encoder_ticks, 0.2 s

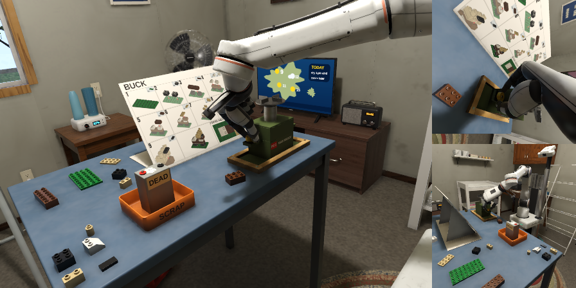R joints -28 10 93 -72 84 21, 613 102 96, -13 -50 -86, 97 -23 -1, 14, tips 21 42 176, 22 91 178, 10 64 89, -15 61 80, -31 59 73. Torso joints 251. Base. Camera 70 690 398, 71 -60 -37, -67 -74 -9
1728,2167,3104,1229,3002,2285,14,21,42,176,22,91,178,10,64,89,-15,61,80,-31,59,73,251,0,0,2048

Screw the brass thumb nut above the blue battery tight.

1759,2050,3242,1343,2737,2198,15,21,42,176,22,91,178,10,64,92,-15,60,83,-31,57,76,251,0,0,2048
